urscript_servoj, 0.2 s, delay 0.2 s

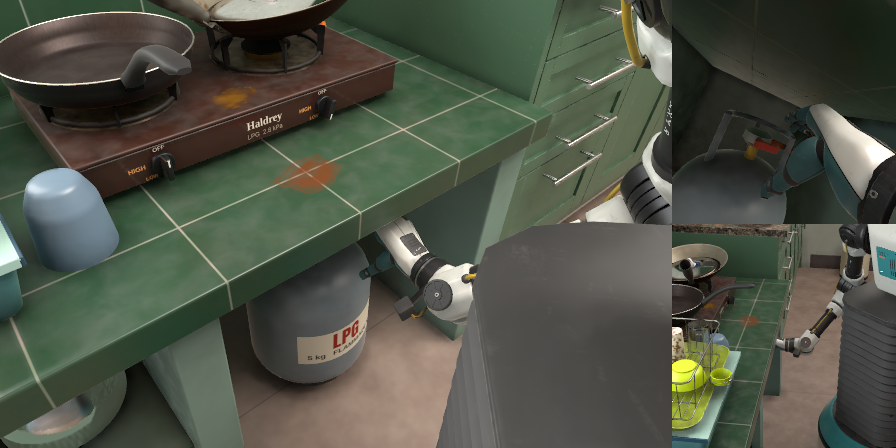R joints -14 21 83 78 55 -28, 313 -499 426, 66 -48 -57, 30 -53 79, 96, tips 15 -13 123, 21 107 124, 2 96 126, -13 106 122, -28 101 104. Torso joints 113. Camera 299 181 1041, 6 -76 -64, -100 -9 2
servoj([-0.2379, 0.3710, 1.4558, 1.3563, 0.9596, -0.4925])
rq_move(0)
set_thumb([0.015, -0.013, 0.123])
set_index([0.021, 0.107, 0.124])
set_middle([0.002, 0.096, 0.126])
set_ring([-0.013, 0.106, 0.122])
set_little([-0.028, 0.101, 0.104])
set_torso([0.113])

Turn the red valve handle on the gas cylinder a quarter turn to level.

servoj([-0.4058, 0.2179, 1.5527, 1.1763, 1.0387, -0.4369])
set_index([0.021, 0.106, 0.124])
set_middle([0.004, 0.106, 0.125])
set_little([-0.028, 0.104, 0.102])
